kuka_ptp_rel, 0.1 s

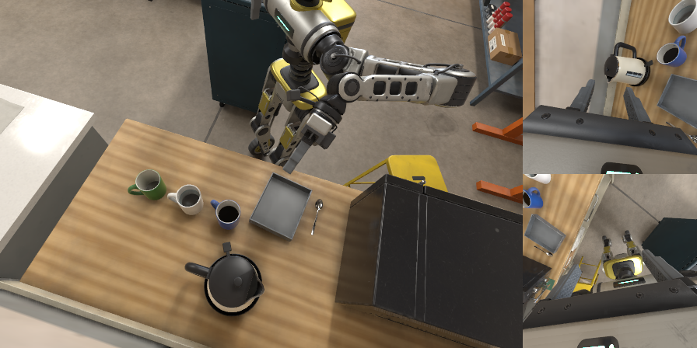R joints 155 5 -102 77 -26 101 -108, 277 34 487, 0 0 -100, 0 -100 0, 110. L joints 52 123 -31 133 -108 56 -22, 374 464 387, 78 37 -51, -40 -32 -86, 53. Torso joints 482. Camera 598 642 912, -27 -33 -90, -88 47 9

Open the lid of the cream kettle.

L: PTP_REL {A1 1.03, A2 -1.85, A3 -3.01, A4 -1.03, A5 -3.70, A6 -1.13, A7 7.15}
